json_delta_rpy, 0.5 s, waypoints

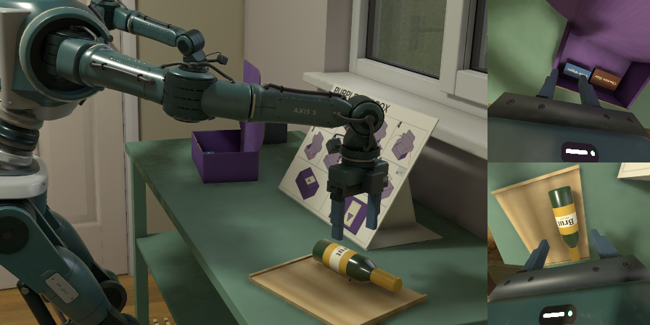R 502 -570 105, -1 -1 -100, 95 32 -1, 80. L 481 259 139, 25 0 -97, -1 -100 0, 40. Base. Camera -105 -1634 581, 33 90 -28, 94 -34 2

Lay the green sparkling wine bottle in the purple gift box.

{"right": {"position": {"x": -1.7, "y": 2.7, "z": -41.7}, "rotation": {"roll": 0.0, "pitch": -0.2, "yaw": -0.2}, "grip": 0.59}, "left": {"position": {"x": -0.1, "y": -0.3, "z": 0.2}}}
